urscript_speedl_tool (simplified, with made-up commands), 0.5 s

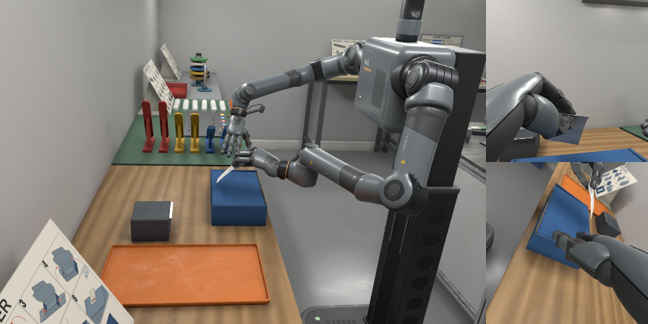R 9 578 1562, -1 100 4, -20 4 -98, 47, tips 72 87 86, 33 143 96, 6 157 97, -22 148 93. L 26 516 1293, -70 45 55, 66 70 26, 0, tips 17 -44 122, 24 -55 124, 6 -65 124, -15 -71 121. Base. Camera 693, 2 37 93, 100 -5 0

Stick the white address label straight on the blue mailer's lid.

right: speedl(in_tool([0.000, 0.000, 0.000, 0.00, 0.00, 0.00]), a=5)
right: rq_move(131)
right: set_thumb([0.000, 0.000, 0.000])
right: set_index([0.000, 0.000, 0.000])
right: set_middle([0.000, 0.000, 0.000])
right: set_ring([0.000, 0.000, 0.000])
left: speedl(in_tool([0.013, 0.005, 0.014, 0.02, 0.00, -0.03]), a=5)
left: rq_move(255)
left: set_thumb([0.000, 0.005, 0.002])
left: set_index([0.000, -0.003, 0.001])
left: set_middle([0.000, -0.001, 0.002])
left: set_ring([0.000, 0.000, 0.000])
set_base([0.000, 0.000, 0.000])
